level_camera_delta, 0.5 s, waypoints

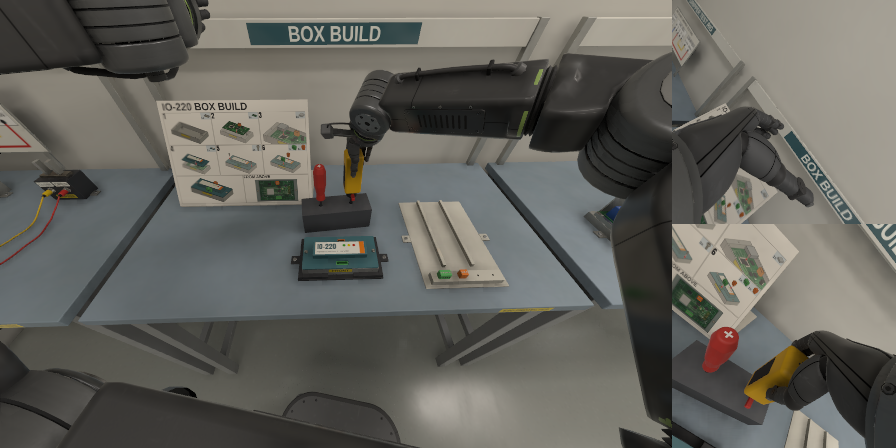R 41 309 467, -3 100 -1, -5 0 100, 35, tips 13 17 104, 19 64 105, 2 66 104, -12 57 102, -23 59 91. L -159 13 444, 52 1 85, 85 -4 -52, 81, tips 13 10 103, 18 -89 104, 3 -89 105, -11 -90 102, -24 -88 86. Base. Camera 496, 0 74 67, 100 0 0

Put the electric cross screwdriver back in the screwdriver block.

R500500500500500500506t500497500i500504500m500503500r500504500l500503500 L500500500500500500500 B500500500
